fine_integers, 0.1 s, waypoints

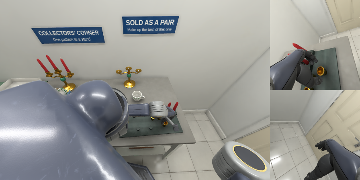R 398 -339 192, 0 0 -100, 100 0 0, 96, tips 15 -12 123, 21 106 124, 4 106 125, -13 107 122, -28 104 102. L 412 192 74, 0 0 -100, -100 2 0, 47, tips 15 -16 125, 24 -77 126, 6 -78 125, -10 -40 66, -21 -40 59. Base. Head 55 46. Camera 79 67 664, 39 57 -72, 82 -57 0
39839,-33887,19188,-22190,-22205,28,9600,1493,-1202,12307,2112,10563,12424,394,10632,12533,-1255,10667,12163,-2816,10435,10223,41200,19250,7389,21965,-22428,-21,4676,1463,-1569,12486,2374,-7732,12590,622,-7758,12531,-974,-4023,6618,-2147,-3955,5935,0,0,0,9625,8044

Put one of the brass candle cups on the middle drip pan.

39838,-33881,19207,-22196,-22206,13,9600,1492,-1200,12307,2113,10562,12425,393,10631,12533,-1256,10666,12164,-2816,10434,10224,41164,19270,5658,21936,-22503,45,4638,1469,-1569,12487,2371,-7737,12587,619,-7763,12527,-977,-3937,6557,-2180,-3962,5810,0,-4,-1,9531,8049
